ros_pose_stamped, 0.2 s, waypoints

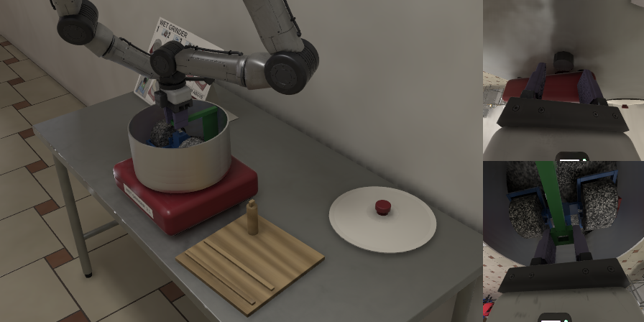R 79 -65 243, 0 -1 -100, -47 -88 1, 31. L 277 74 60, -35 -20 -91, 50 -87 0, 56. Base. Camera -1054 -811 987, 75 37 -55, 42 -91 -4
right_pose: {position: {x: 0.0794, y: -0.0652, z: 0.2431}, orientation: {x: 0.971, y: -0.241, z: 0.000, w: 0.004}}
right_gripper: {position: 0.0313}
left_pose: {position: {x: 0.2767, y: 0.0741, z: 0.0604}, orientation: {x: 0.945, y: 0.251, z: -0.202, w: 0.054}}
left_gripper: {position: 0.0557}
base: {forward: 0.0000, left: 0.0000, turn_left: 0.000}

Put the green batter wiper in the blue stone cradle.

right_pose: {position: {x: 0.0795, y: -0.0653, z: 0.2263}, orientation: {x: 0.971, y: -0.241, z: 0.000, w: 0.003}}
right_gripper: {position: 0.0002}
left_pose: {position: {x: 0.2768, y: 0.0742, z: 0.0605}, orientation: {x: 0.945, y: 0.251, z: -0.202, w: 0.054}}
base: {forward: -0.0001, left: -0.0001, turn_left: 0.000}
